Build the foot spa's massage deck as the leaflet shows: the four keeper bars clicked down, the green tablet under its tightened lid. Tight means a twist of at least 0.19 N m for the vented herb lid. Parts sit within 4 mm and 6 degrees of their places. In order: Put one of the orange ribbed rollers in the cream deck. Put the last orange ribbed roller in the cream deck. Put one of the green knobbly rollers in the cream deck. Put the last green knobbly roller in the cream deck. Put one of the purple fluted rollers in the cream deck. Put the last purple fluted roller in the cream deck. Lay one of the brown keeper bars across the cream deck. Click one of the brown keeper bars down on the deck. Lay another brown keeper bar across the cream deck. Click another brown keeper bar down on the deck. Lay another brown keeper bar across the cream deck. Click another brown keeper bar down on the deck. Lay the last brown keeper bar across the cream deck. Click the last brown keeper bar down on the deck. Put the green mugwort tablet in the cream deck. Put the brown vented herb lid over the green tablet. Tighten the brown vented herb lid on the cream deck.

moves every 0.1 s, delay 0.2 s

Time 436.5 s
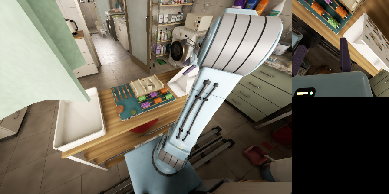C548 R558578384458588523522485596072e541520301

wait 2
R500499500e500503499
Re499506499
Re499509499
Re499512499
Re500514498
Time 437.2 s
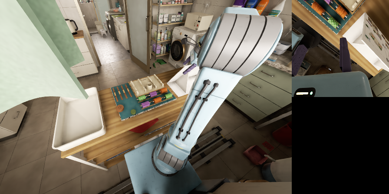C548 R558575385458588523522485596072e541519301

Re500516498
Re499518499
Re499520500
Re500521500
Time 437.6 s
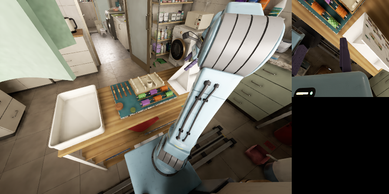C548 R558567384458588523522485596072e541518300

Re501521500
Re501520501
Re501520502
Re501520502
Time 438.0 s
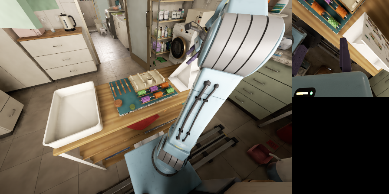C548 R558559384459588523522485596072e541519300

Re501521502
Re501519502
Re502516502
R500501500e502513502
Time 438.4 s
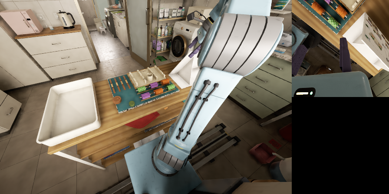C548 R558550384459588523522485596072e541520301

Re501510502
hold
hold
hold
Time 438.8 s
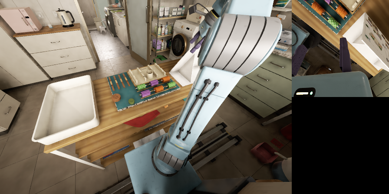C548 R558546384459588523522485596072e542520302

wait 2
B500501503
B500504511
B500509523
B500513536
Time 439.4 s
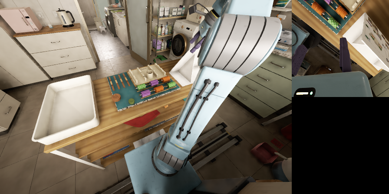C548 R558547384458588523522485596072e541520302

B501517547
B502521556
B502525564
B504526569
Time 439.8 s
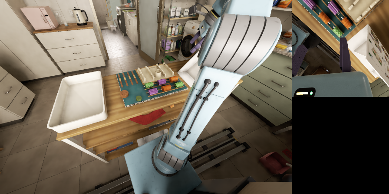C548 R558547384458588523522485596072e540520302

B506527573
B507528575
B509528576
B510526573
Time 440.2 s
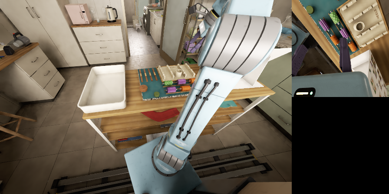C548 R558547384458588523522485596072e539520302

B511524570
B511521563
B510518555
B509514545
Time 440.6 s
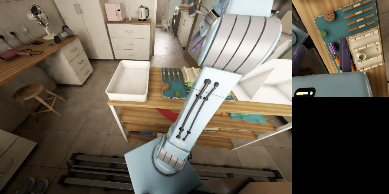C548 R558547384459588523522485596072e540520302

B508510534
B505506522
B502503510
hold
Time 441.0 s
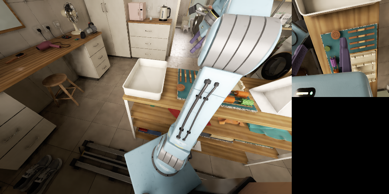C548 R558547384459588523522485596072e541520302

hold
hold
hold
hold
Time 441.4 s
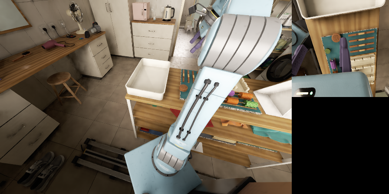C548 R558547384458588523522485596072e542520302

R501501500
R505503502500502501500
R510505504500505503500
R516508506501507505500
R522511507501509506500
